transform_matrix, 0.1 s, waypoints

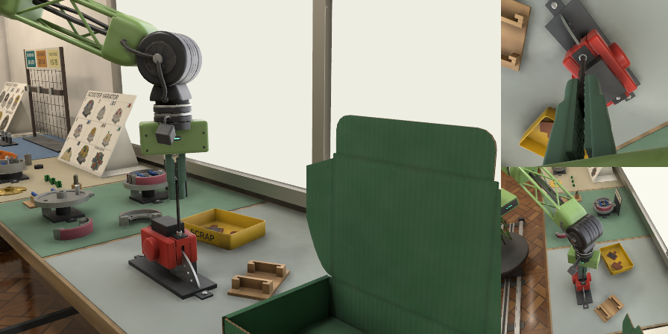R 1027 -86 147, 1 -3 -100, -92 -38 1, 4. Base. Camera 1285 -922 395, -15 97 -21, 99 15 -2
matrix: 0.382 -0.924 0.006 1.027 -0.924 -0.382 -0.031 -0.086 0.031 0.006 -0.999 0.147; gripper: 0.004
base: 0.000 0.000 0.000

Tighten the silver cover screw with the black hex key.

matrix: -0.241 -0.970 -0.014 1.033 -0.970 0.242 -0.028 -0.086 0.030 0.007 -1.000 0.146; gripper: 0.000
base: 0.000 0.000 0.001
